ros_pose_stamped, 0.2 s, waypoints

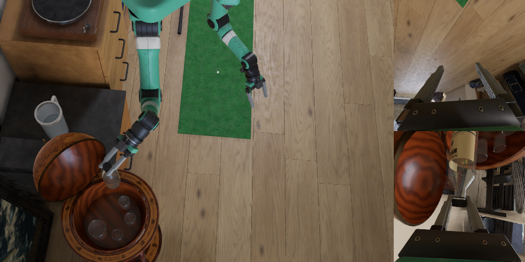R 287 -633 432, 4 -89 -46, 100 4 1, 31. L 330 200 50, 48 0 -88, 0 100 0, 80. Base. Camera 919 -827 2093, -29 30 -91, 65 76 4
right_pose: {position: {x: 0.2874, y: -0.6332, z: 0.4320}, orientation: {x: 0.593, y: 0.615, z: -0.358, w: 0.377}}
right_gripper: {position: 0.0314}
left_pose: {position: {x: 0.3297, y: 0.2000, z: 0.0502}, orientation: {x: 0.000, y: 0.969, z: 0.001, w: 0.247}}
left_gripper: {position: 0.0800}
base: {forward: 0.0000, left: 0.0000, turn_left: 0.000}

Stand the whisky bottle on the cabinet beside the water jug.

right_pose: {position: {x: 0.2453, y: -0.5734, z: 0.4190}, orientation: {x: 0.608, y: 0.601, z: -0.370, w: 0.365}}
right_gripper: {position: 0.0003}
left_pose: {position: {x: 0.3295, y: 0.1997, z: 0.0501}, orientation: {x: 0.000, y: 0.969, z: 0.000, w: 0.247}}
base: {forward: -0.0001, left: 0.0001, turn_left: 0.000}
